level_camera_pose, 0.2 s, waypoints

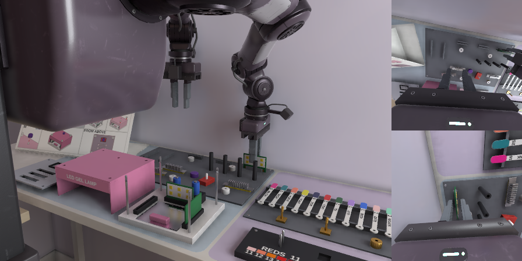R 175 333 919, 2 100 5, -50 5 -87, 18. L -42 187 976, 0 100 0, 91 -1 -42, 26. Base. Camera 375, 0 27 96, 100 -1 0
R544583480502600505450505413018 L489547494500600500591499458026 B500500500

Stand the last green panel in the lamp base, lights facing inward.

R544584480503600505450506413000
